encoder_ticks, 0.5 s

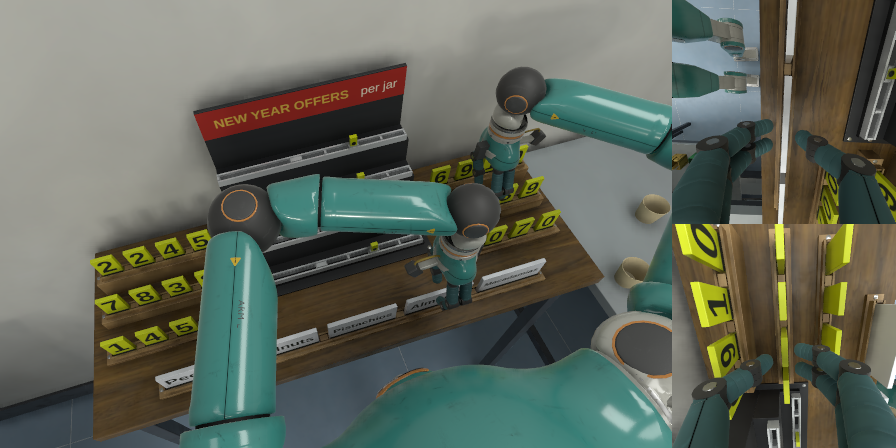R joints 99 84 -63 107 -81 93 48, 490 -300 113, -1 0 -100, -100 1 1, 23, tips 0 -21 145, 12 19 147, -12 19 147. L joints 126 19 -77 101 -81 86 108, 324 -133 93, 0 0 -100, 100 -2 0, 24, tips 0 21 145, 12 -20 147, -12 -20 147. Torso joints 389. Base. Camera 56 124 803, 54 -14 -83, -31 -95 -4
3170,3002,1336,3265,1122,3107,2592,23,0,-21,145,12,19,147,-12,19,147,3478,2260,1169,3199,1121,3023,3278,24,0,21,145,12,-20,147,-12,-20,147,389,0,0,2048

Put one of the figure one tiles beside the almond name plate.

3171,3002,1337,3265,1122,3107,2592,23,0,-21,146,12,20,147,-12,20,147,3456,2247,1142,3200,1087,3002,3285,9,0,13,145,12,-12,147,-12,-12,147,389,0,0,2048
